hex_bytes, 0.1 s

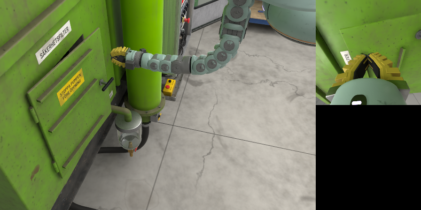R -179 725 1038, -97 0 26, 0 100 -1, 0. Camera 2133, 1 70 71, 100 -1 0

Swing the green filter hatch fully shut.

802871800800800800FFA
